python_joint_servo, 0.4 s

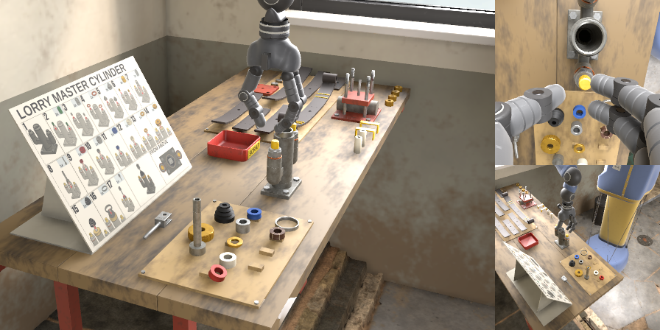R joints 117 26 -120 105 -69 18 7, 754 -115 180, -1 -2 -100, -93 36 0, 25, tips 0 -25 177, 15 23 178, -15 23 178. Torso joints 684. Base. Camera 775 1105 629, 2 -91 -41, -100 -3 2
arm.servo_j([2.037, 0.462, -2.091, 1.829, -1.201, 0.322, 0.118])
arm.gripper.move(0.025)
arm.move_thumb(0.000, -0.025, 0.177)
arm.move_index(0.015, 0.023, 0.178)
arm.move_middle(-0.015, 0.023, 0.178)
torso.move(0.684)
base.move(0.000, 0.000, 0.000)

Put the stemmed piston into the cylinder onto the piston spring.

arm.servo_j([1.980, 0.292, -2.069, 1.644, -1.191, 0.354, 0.114])
arm.move_thumb(0.000, -0.024, 0.177)
arm.move_index(0.015, 0.022, 0.178)
